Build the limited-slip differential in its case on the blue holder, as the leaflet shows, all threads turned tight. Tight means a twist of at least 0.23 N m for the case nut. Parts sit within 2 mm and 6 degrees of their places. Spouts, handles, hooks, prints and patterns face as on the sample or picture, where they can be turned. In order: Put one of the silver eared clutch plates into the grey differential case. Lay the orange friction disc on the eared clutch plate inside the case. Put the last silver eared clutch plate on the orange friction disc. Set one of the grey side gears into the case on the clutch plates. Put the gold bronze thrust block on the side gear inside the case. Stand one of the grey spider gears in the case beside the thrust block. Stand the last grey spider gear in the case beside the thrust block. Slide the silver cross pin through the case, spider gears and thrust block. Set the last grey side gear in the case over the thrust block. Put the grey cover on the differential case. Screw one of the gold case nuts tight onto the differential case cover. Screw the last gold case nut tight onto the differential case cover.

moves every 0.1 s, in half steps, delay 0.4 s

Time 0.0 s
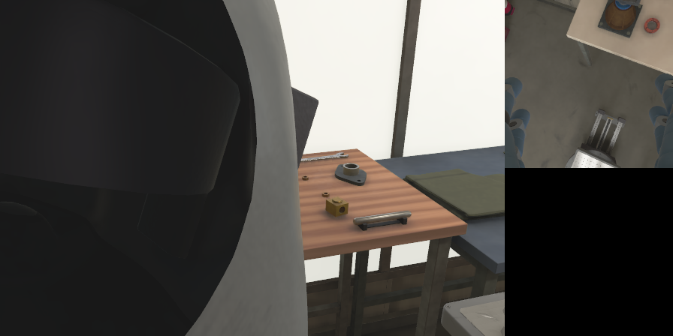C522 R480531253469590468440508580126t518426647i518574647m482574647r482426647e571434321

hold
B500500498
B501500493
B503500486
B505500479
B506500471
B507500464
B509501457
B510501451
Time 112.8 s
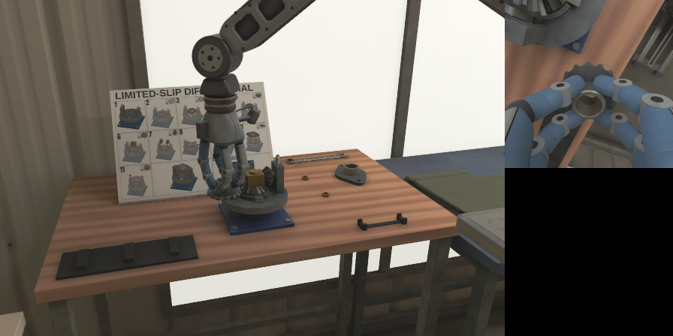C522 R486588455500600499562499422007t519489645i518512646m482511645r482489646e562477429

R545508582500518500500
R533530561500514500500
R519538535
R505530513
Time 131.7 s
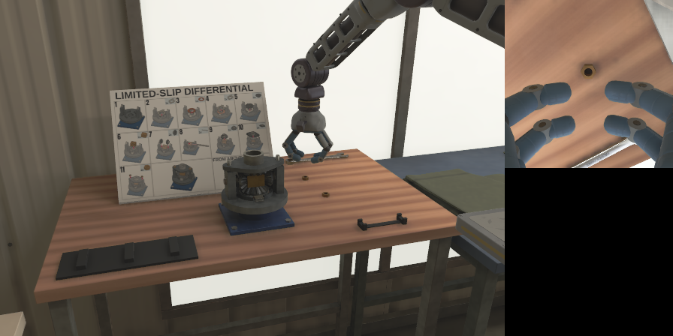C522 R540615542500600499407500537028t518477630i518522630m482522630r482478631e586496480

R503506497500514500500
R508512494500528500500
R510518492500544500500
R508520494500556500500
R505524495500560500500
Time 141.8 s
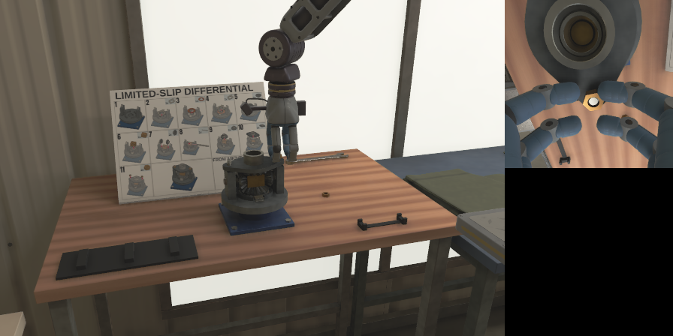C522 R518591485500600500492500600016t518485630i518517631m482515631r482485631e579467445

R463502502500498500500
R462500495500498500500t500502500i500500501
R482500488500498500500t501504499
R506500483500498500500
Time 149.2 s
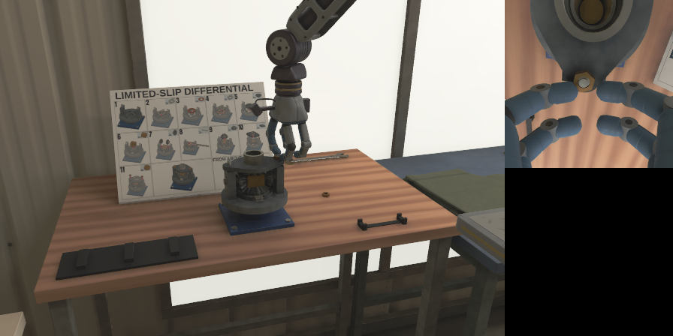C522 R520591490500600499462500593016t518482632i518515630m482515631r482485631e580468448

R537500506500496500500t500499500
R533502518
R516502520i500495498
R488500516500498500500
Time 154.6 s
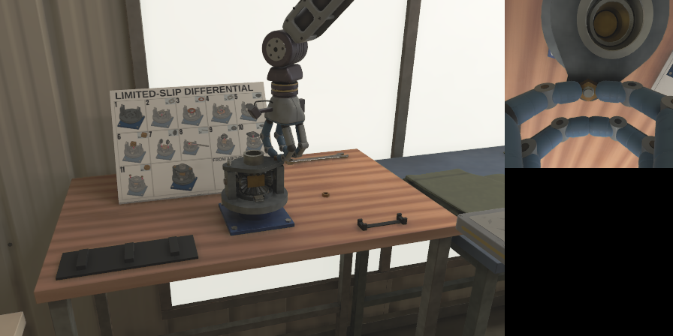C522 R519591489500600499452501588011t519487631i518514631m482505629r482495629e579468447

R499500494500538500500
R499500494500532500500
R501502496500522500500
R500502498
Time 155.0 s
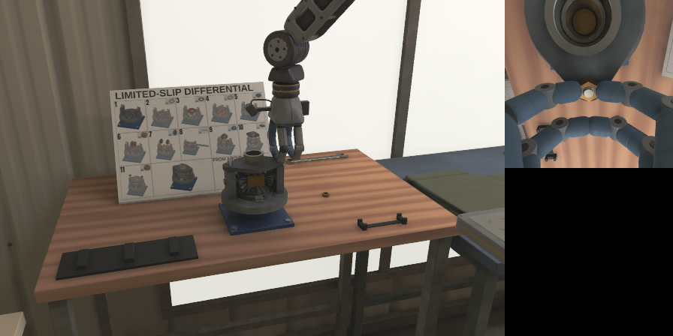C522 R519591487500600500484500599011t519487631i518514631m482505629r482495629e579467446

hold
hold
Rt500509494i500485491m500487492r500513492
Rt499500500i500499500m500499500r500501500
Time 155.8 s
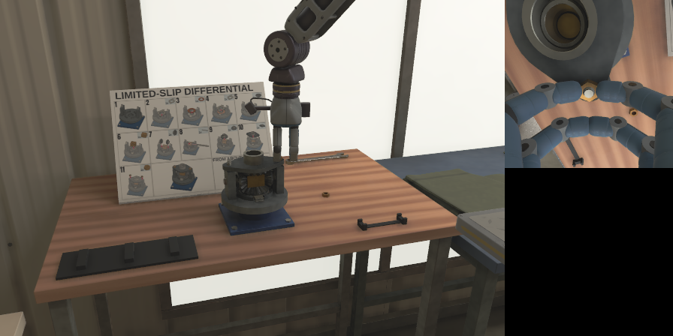C522 R519591486500600500507500600011t519487631i518514631m482505629r482495629e579467446

Rt500495500i500504500m500504500r500496500
Rt500491501i500508499m500511500r500489500
Rt500494499i500507499m500512500
Rt500499500i500503500m500509501r500492501
Ri500499500r500496501
Rt500502500i500497500
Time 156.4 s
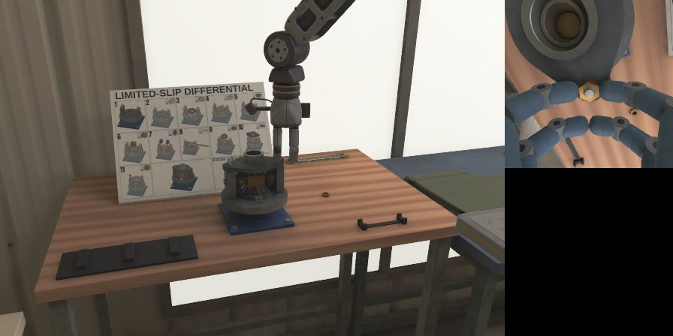C522 R519592486500600500507500600019t519482631i518518631m482508630r482491630e579467446

Ri500497500
hold
hold
R500500502500488500500
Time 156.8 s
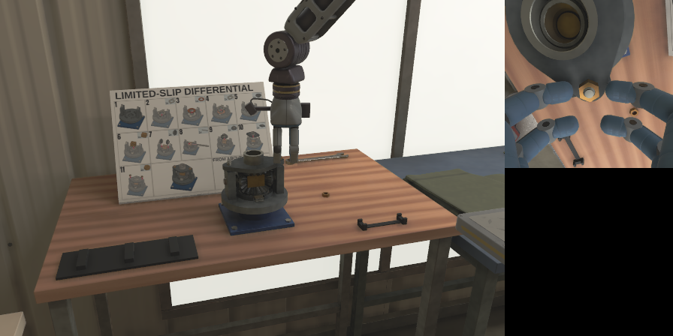C522 R519592486500600500507500600027t519479631i518522631m482519631r482482631e579467446

R499500504500474500500
R497500505500458500500
R496500507500446500500
R496500509500438500500
R496500509500434500500
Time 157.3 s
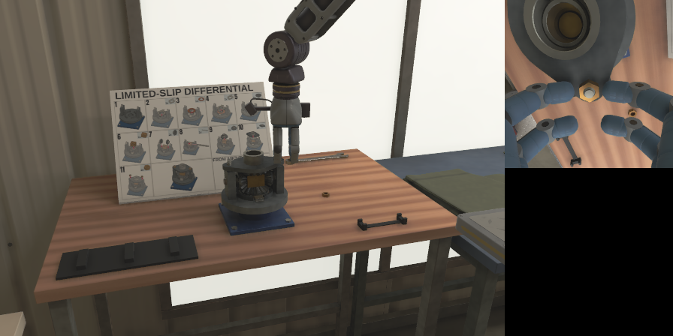C522 R519592486500600500502500600024t519480631i518520631m482519631r482481631e579467446

R496500509500434500500
R496500509500434500500
R496500507500436500500
R496500507500442500500
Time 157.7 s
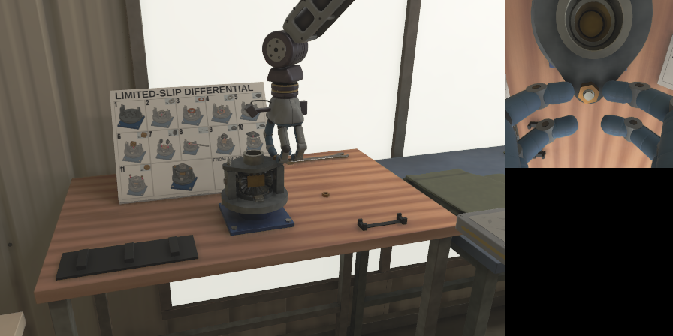C522 R518592488500600499464500593024t519480631i518520631m482519631r482481631e579468447

R497500505500454500500
R497500505500468500500
R500498502500482500500
R500500502
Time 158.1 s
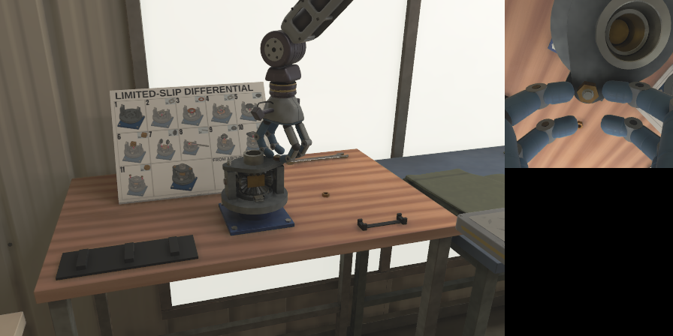C522 R517592489500600499427500568024t519480631i518520631m482519631r482481631e579469448

hold
hold
Rt500503500i500496500m500496500r500504500
Rt500505500i500495500m500495500r500505500
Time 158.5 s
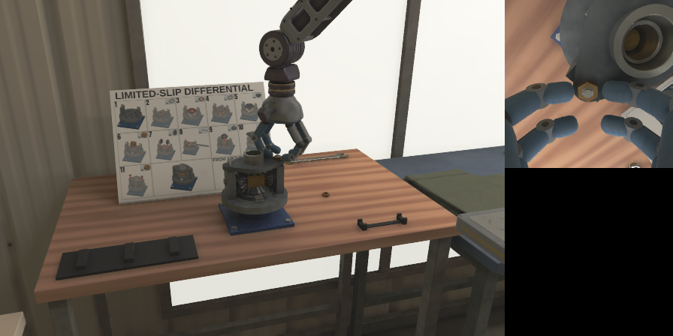C522 R517591490500600499415500552024t519480631i518520631m482519631r482481631e578469448

Ri500495500m500495500r500505500
Rt500504500i500495500m500495500r500505500
Rt500498500i500495500m500495500r500505500
Ri500500499m500495500r500505500
Rm500495500r500505500
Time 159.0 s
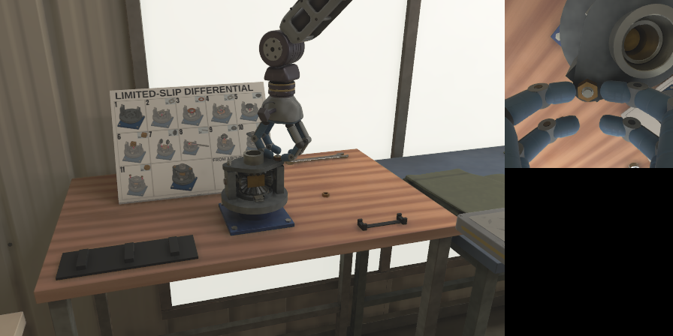C522 R517592490500600499415500552018t519483631i518517631m482516631r482484631e578469448

Ri500501499m500495500r500505500
Rm500495500r500505500
Rt500508496i500490495m500492494r500508494
Rt500515493i500481489m500483487r500517487
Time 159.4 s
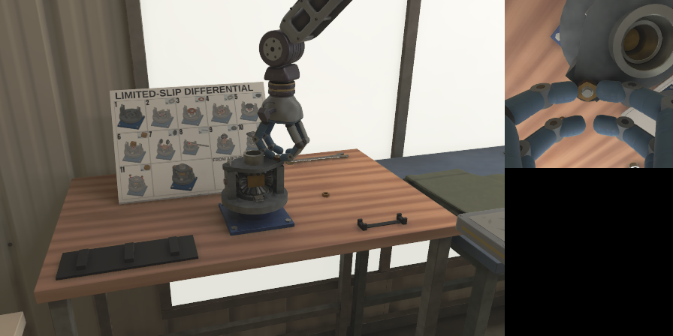C522 R517591490500600499415500553015t519483631i518514631m482511631r482489631e578469448

Rt500518489i500475482m500477480r500523480
Rm500478482r500522482
R500500500t500517490i500473482m500476482r500524482
R500500500500504500500
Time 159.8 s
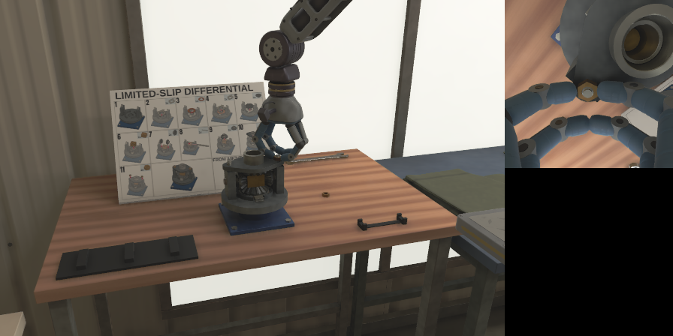C522 R517592490500600499415500553015t519484630i518514630m482506631r482494631e578469448

R502500498500512500500
R502500498500520500500t499517489m500476481r500524481
R503502497500528500500
R503502497500530500500
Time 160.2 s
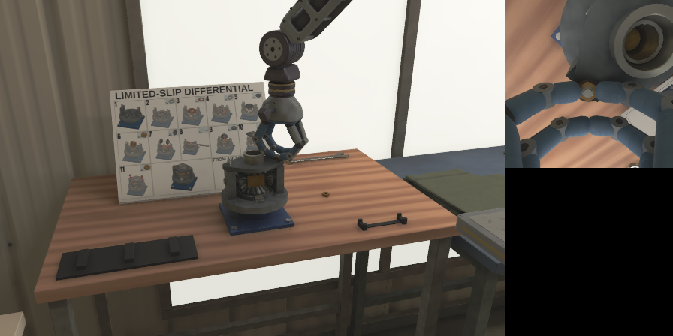C522 R517592490500600499415500552011t519486629i518514630m482506629r482494629e578469448

R505502497500526500500
R502502498500518498500
R502502500500510498500i500473479
hold
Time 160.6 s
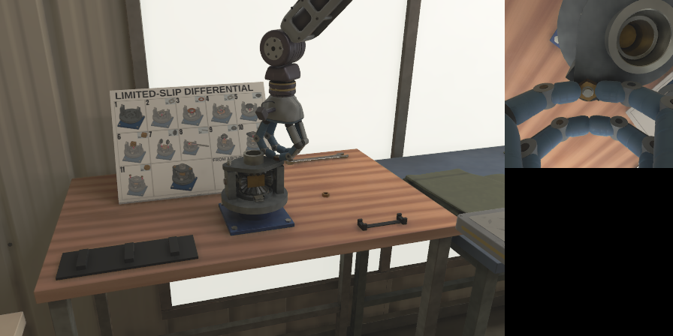C522 R517591490500600499421500562011t519486630i518514631m482506630r482494630e579469448

hold
hold
hold
Rt500512492i500480487m500483488r500517488
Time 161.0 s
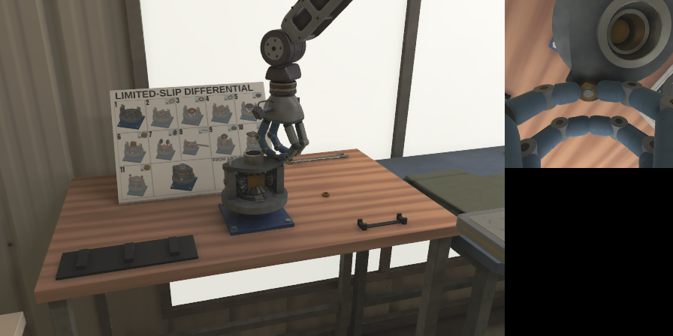C522 R518591489500600499429501571012t518486631i518514631m482506630r482494630e579469448

Rt500503499i500495498m500495498r500505498
Rt500499500i500500501m500500501r500500501
Ri500501500m500501500r500499500
Rt500498500i500501500
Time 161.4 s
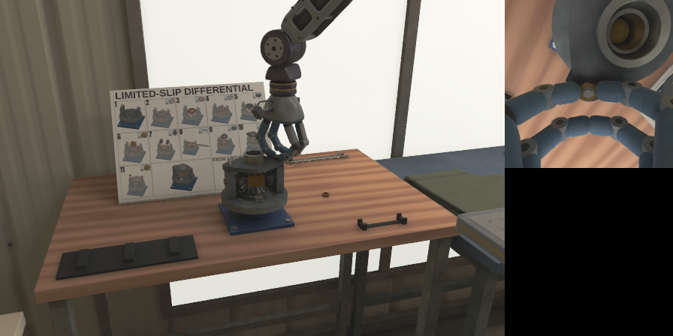C522 R518591489500600499430501571012t518486631i518514631m482506630r482494630e579469448

Ri500501500m500501499r500499499
R500502500t500496500i500504500m500503500r500497500
Rt500493501i500508499m500510500r500490500
Rt500494500m500511500r500489500
Rt500498500i500504499r500491500
Rt500502500i500499500m500505500
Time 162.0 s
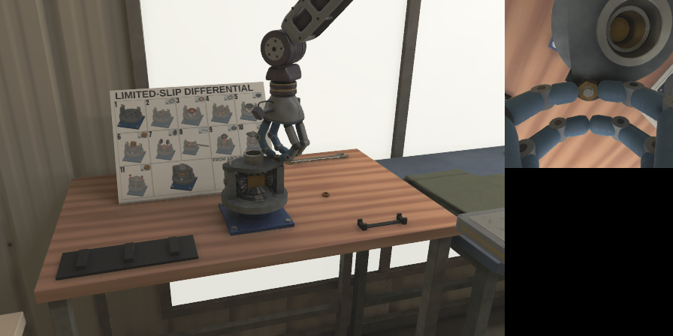C522 R518591490500600499430501571016t518484631i518516632m482508631r482492631e579469448

Rt500503500
Ri500497500
hold
Ri500499500
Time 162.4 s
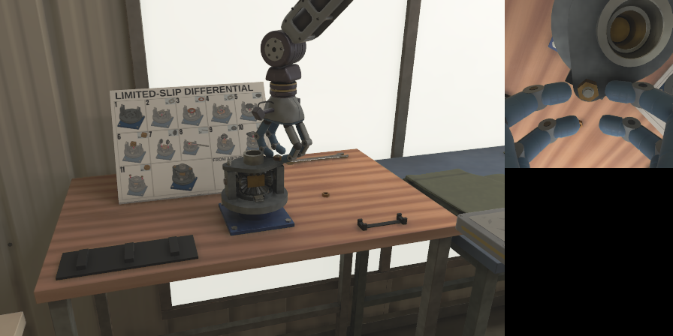C522 R518592490500600499430501571028t518478631i518522631m482518631r482482631e579469448

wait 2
R500500500500496500500
R500500502500490500500
R498500502500484500500
R498500502500482500500
R498500502500484500500
R500500502500488500500
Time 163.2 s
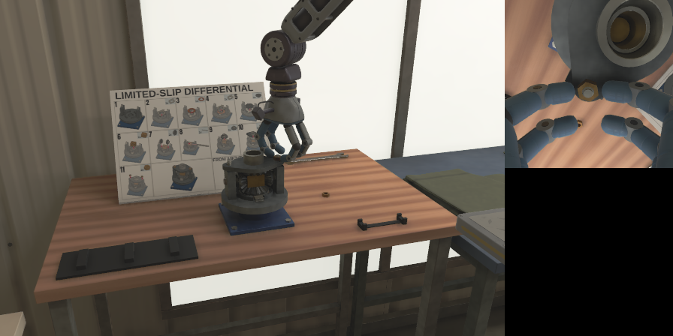C522 R518592490500600499429501571023t518481631i518519631m482519631r482481631e579469448

hold
R500500500
hold
hold
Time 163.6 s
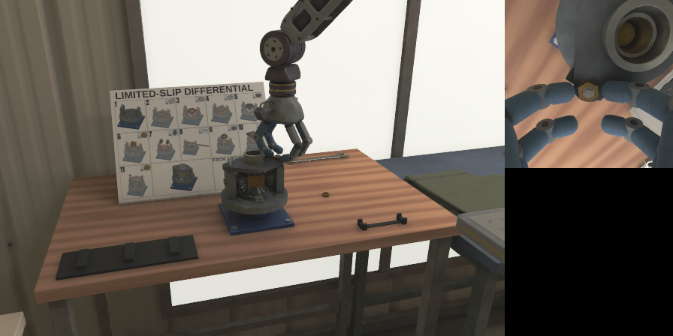C522 R518591490500600499422501563023t518481631i518519631m482519631r482481631e578469448

Rt500504500i500496500m500496500r500504500
Rt500505500i500495500m500495500r500505500
Ri500495500m500495500r500505500
Rt500504500i500495500m500495500r500505500
Rt500498500i500499500m500495500r500505500
Rm500495500r500505500
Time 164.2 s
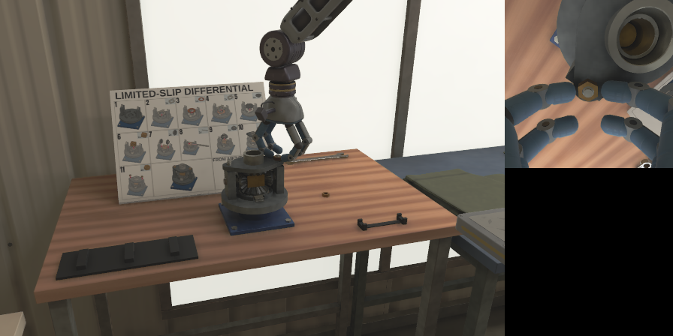C522 R517591490500600499420501561019t518482631i518518631m482518631r482482631e578469448

Rt500498499m500495500r500505500
Rm500495499r500505499
Rm500495500r500505500
Rt500505498i500494497m500495497r500505497
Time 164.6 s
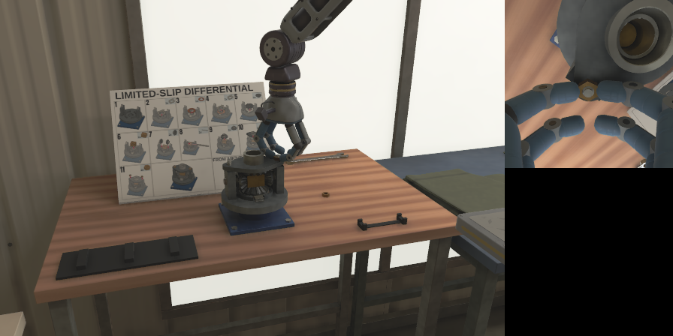C522 R517591490500600499420501561015t518484631i518515631m482512631r482488631e578469448

Rt500512494i500484490m500487490r500513490
Rt500517490i500476483m500479482r500521482
Rt500516490i500475482m500478482r500522482
Rt500517489i500473481m500477483r500523482
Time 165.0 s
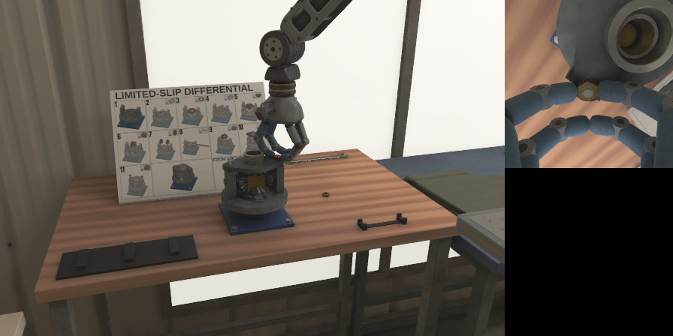C522 R517591490500600499420501561016t518483631i518515631m482507631r482493631e578469448

R500500500502502500500r500523483
R502500500502510500500t501517489
R502500498500518500500
R503500497500526500500
R503502497500530500500
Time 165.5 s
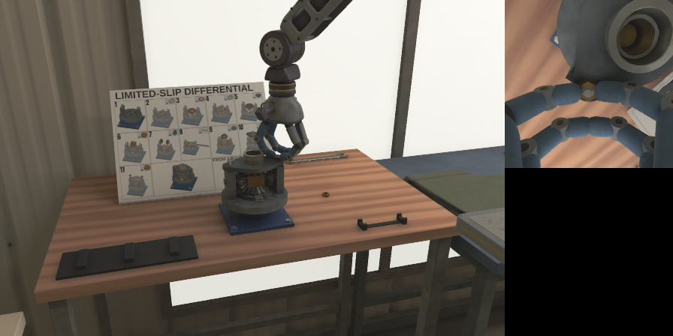C522 R517591490500600499420501561011t518486630i518514630m482505628r482495628e578469448

R503502497500532500500
R505502497500530500500
R505502497500526500500
R502502498500520500500
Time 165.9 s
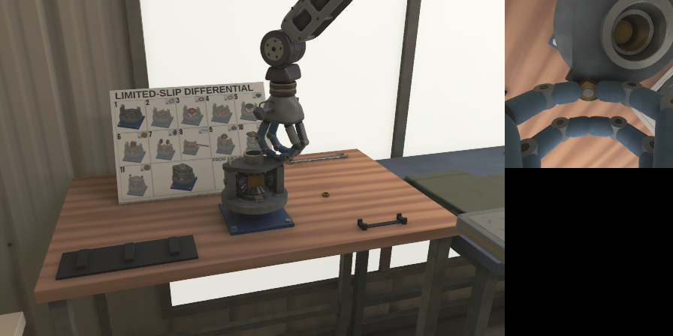C522 R518591490500600500427500569012t519486630i518514631m482505629r482495629e579469448

hold
hold
hold
hold
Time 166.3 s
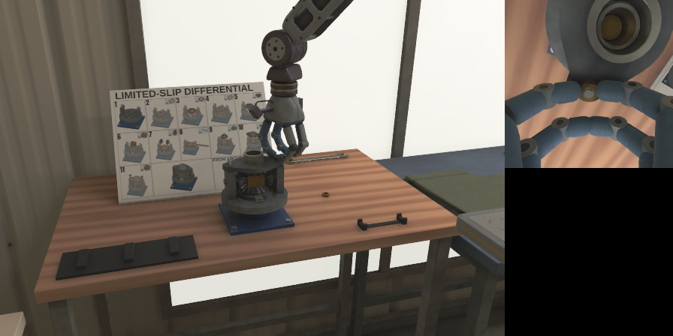C522 R518591489500600500442500581012t519486631i518514631m482505629r482495629e579468447

Rt500510494i500484491m500487492r500513492
Rt499500500i500499500m500499500r500501500
Rt500499500i500501500m500500501r500500501
Rt500499500m500501500r500499500
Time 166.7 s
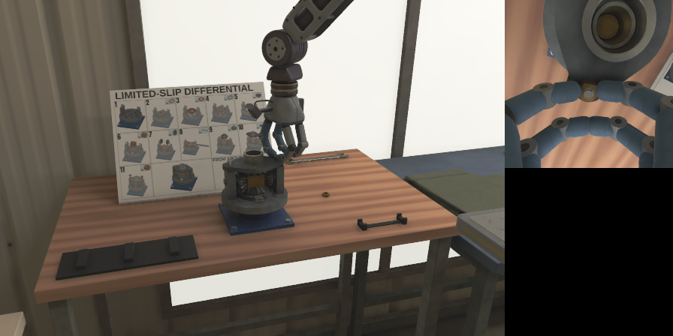C522 R518591489500600500445500584012t519486631i518514632m482505629r482495629e579468447

Rt500499500i500501500r500500499
R502502500t500499500i500501500m500501499r500500499
Rt500495500i500505500m500504499r500496499
Rt500492500i500508499m500511500r500489500
Rt500495500m500511501r500489501
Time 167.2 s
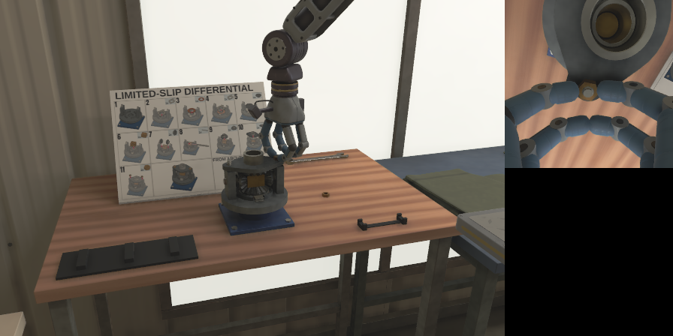C522 R518591489500600500445500584015t519484631i518516632m482507630r482493630e579468447

Rt500499500i500502499r500491501
Rt500503500i500498500
Ri500497500
Rm500501500
hold
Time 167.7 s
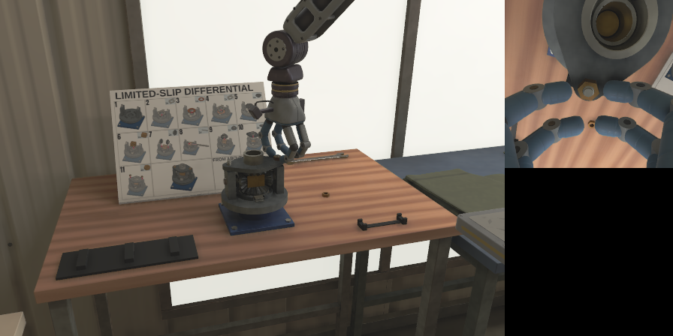C522 R519591489500600500446500584028t519477631i518522631m482515630r482485630e579468447

hold
R500482500t500498500i500502500m500503500r500497500
R505470505500496500500
R524482522500482500500
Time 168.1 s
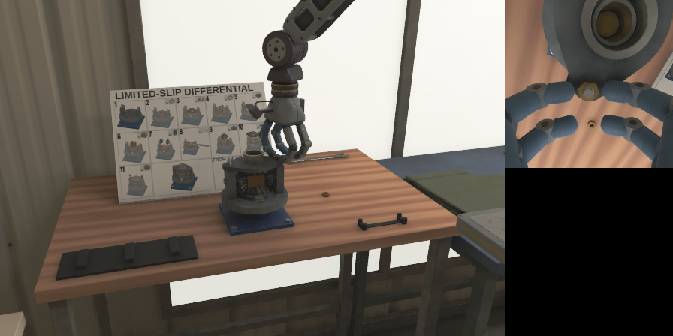C522 R519591489500600500446500584024t519480631i518520631m482519631r482481631e579468447

R544512539500464500500
R551532545500448500500
R548538540500438500500
R543542538500432498500
R543542538500432498500
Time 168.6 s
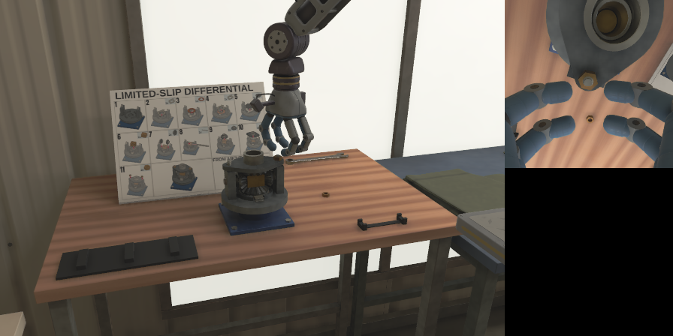C522 R520588490500600500442500581027t519478631i518522631m482522631r482478631e581466447

R541544536500432500500
R541542534500432500500
R540544534500432500500
R537546535500432500500
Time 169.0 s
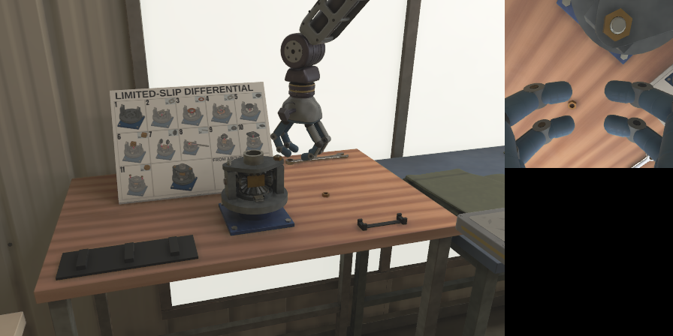C522 R530595499500600500414500552027t519478631i518522631m482522631r482478631e584468454

R539550536500436500500
R536552531502442500500
R529550525502458500500
R519542517500476500500
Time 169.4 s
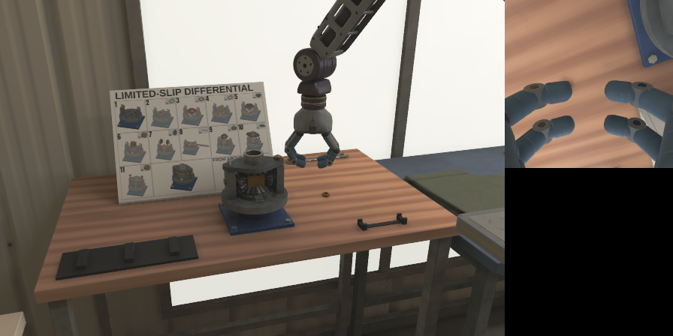C522 R538604506500600499400500507027t519478631i518522631m482522631r482478631e585472460

R508526508
R502508502
hold
hold
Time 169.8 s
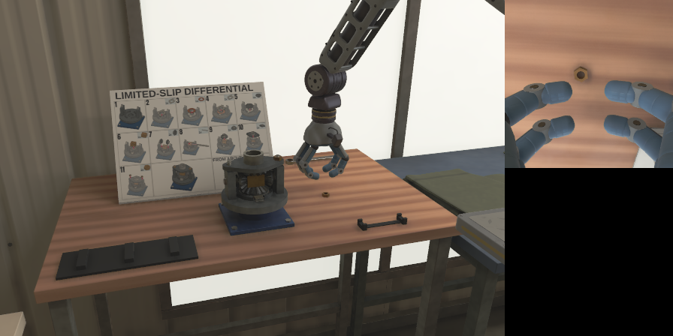C522 R545614512499600500405499468027t519478631i518522631m482522631r482478631e586478467

hold
R500514500
R500528500
R500538500
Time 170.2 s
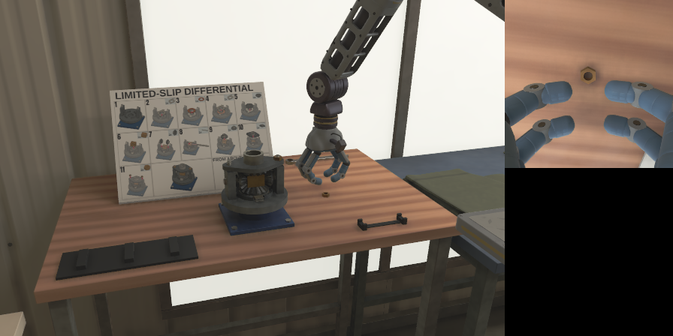C522 R546617513500600499407499464027t519478631i518522631m482522631r482478631e586480469

R500536498
R500532498
R500528500
R500516500
hold
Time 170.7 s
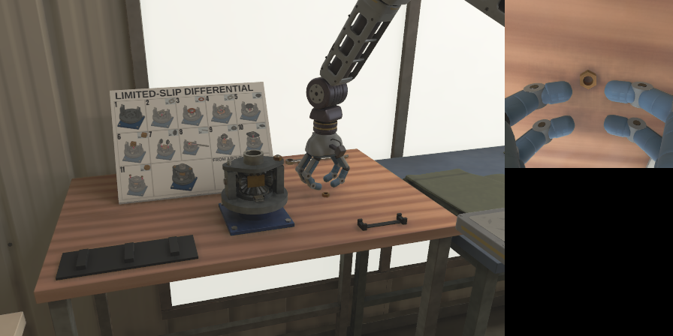C522 R546621513500600499407500465027t519478631i518522631m482522631r482478631e585483470

hold
hold
Rt500503500i500498500m500498500r500502500
Rt500506500i500495500m500495500r500505500
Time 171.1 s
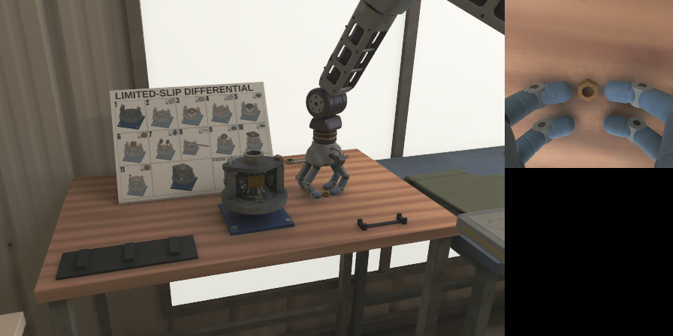C522 R547627513500600499406500465027t519478631i518522631m482522631r482478630e583487472

hold
Ri500495500m500495500r500505500
Rt500502500i500495500m500495500r500505500
Ri500495500m500495500r500505500
Rt500499500i500499500
Rt500500499i500498499m500498499r500501499
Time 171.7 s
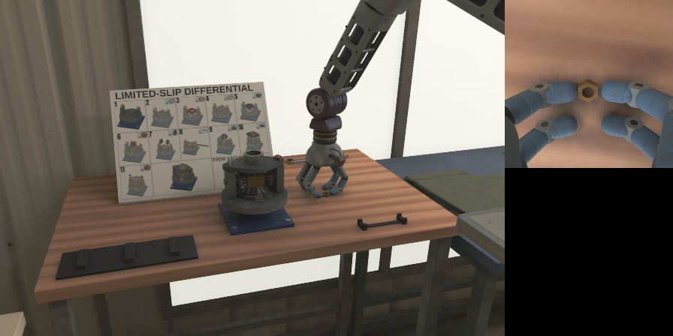C522 R547627513500600499406500465019t519483630i518518631m482518630r482481630e583487472

Rt500502498i500495497m500496497r500503497
Rr500503497
Rt500504498i500493497m500495498r500505498
Ri500494498
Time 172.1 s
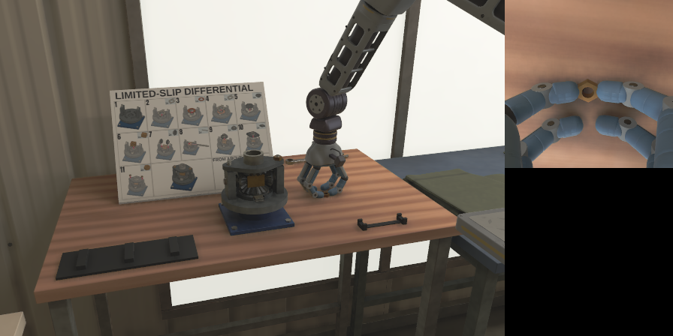C522 R547627513500600499406499465014t519484631i518515631m482513630r482487630e583487472

Rt500504499
Rt500505499i500494498
hold
hold
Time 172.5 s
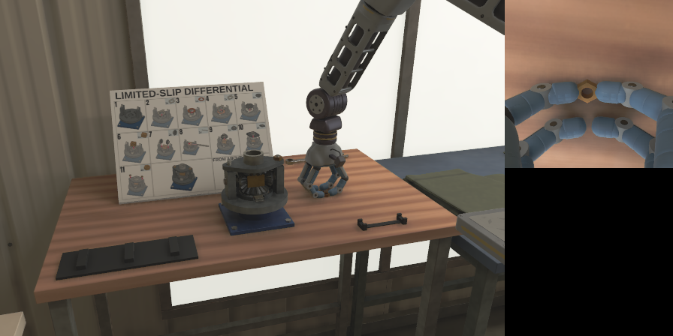C522 R547627513500600499406500465013t519484630i518514630m482509628r482490628e583487472

R500492500
R500484500t500503499i500494498m500501501r500500501
R500474500i500495498r500499501
R500466500t500502499m500502501
